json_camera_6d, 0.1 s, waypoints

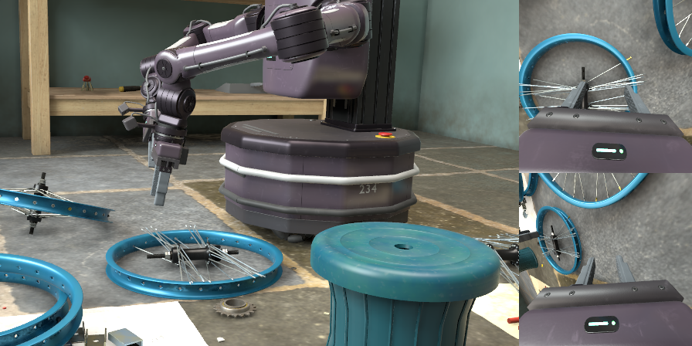R -282 -35 1747, 3 93 -38, -33 37 87, 38. L -219 48 1410, -21 96 16, -25 -21 95, 72. Camera 456, 4 -98 -18
{"right": {"position": [-0.282, -0.035, 1.747], "rotation": [-0.945, -0.094, -0.313, -0.325, 0.366, 0.872], "gripper": 0.038}, "left": {"position": [-0.219, 0.048, 1.410], "rotation": [-0.946, -0.161, -0.282, -0.246, -0.214, 0.945], "gripper": 0.072}}

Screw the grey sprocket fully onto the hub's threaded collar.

{"right": {"position": [-0.272, -0.028, 1.720], "rotation": [-0.942, -0.098, -0.321, -0.335, 0.363, 0.870], "gripper": 0.038}, "left": {"position": [-0.204, 0.047, 1.399], "rotation": [-0.886, -0.146, -0.440, -0.402, -0.231, 0.886], "gripper": 0.073}}
